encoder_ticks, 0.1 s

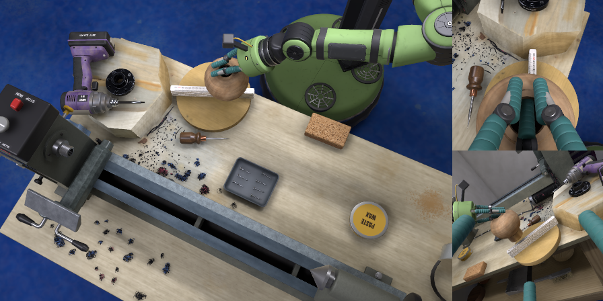R joints 4 13 -10 138 -127 57 -21, 455 -24 1122, 63 78 -7, 78 -63 -1, 102. L joints 105 83 -117 115 -111 26 52, 551 317 1052, 74 -31 -60, -6 -91 40, 14. Torso joints 786. Camera 637 826 1991, -4 -31 -95, -95 32 -6
2092,2198,1940,3615,604,2693,1813,102,3239,2988,719,3356,784,2345,2636,14,786

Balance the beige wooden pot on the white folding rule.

2091,2199,1940,3617,605,2693,1813,102,3220,2927,731,3327,734,2341,2713,0,786
